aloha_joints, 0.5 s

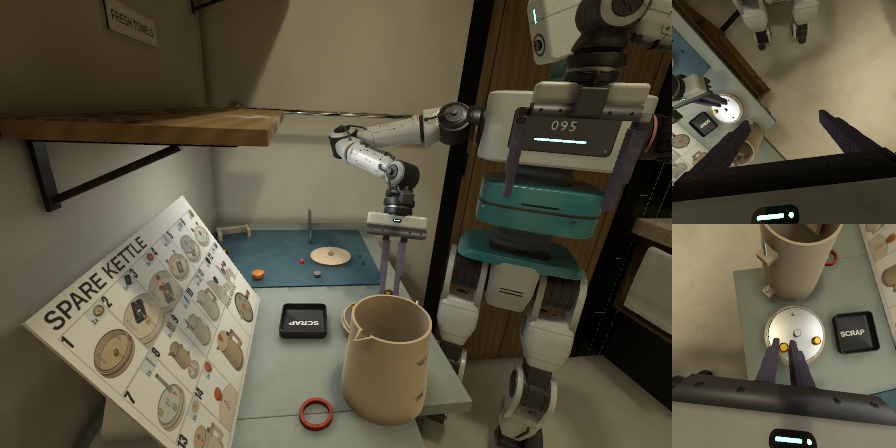R joints 36 75 -55 130 51 -65 -136, 421 -289 880, 42 9 -90, 22 -98 0, 18. L joints 110 3 -84 75 -72 102 -106, 439 -37 1137, 0 0 -100, 0 100 0, 128. Torso joints 396. Base. Camera 1043 -163 1261, -86 -36 -35, -40 91 5
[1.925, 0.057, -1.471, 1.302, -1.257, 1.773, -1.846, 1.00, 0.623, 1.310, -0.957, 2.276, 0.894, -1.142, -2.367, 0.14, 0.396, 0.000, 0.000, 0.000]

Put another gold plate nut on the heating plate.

[1.924, 0.058, -1.471, 1.302, -1.257, 1.773, -1.847, 1.00, 0.615, 1.297, -0.994, 2.246, 0.872, -1.084, -2.409, 0.00, 0.396, 0.000, 0.000, 0.000]
